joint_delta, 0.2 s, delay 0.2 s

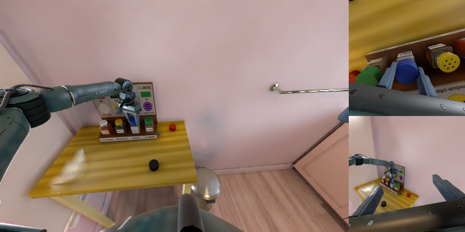R joints 29 39 48 142 -73 91 -7, 299 -256 1368, 67 74 -7, 72 -63 28, 110. L joints 92 37 -104 65 -83 79 -169, 580 280 1023, 0 0 -100, 29 96 0, 43. Torso joints 505. Base. Camera 115 8 1446, 78 8 -62, 10 -100 0

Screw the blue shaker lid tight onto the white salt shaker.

L500500499501501499722515 B500500500
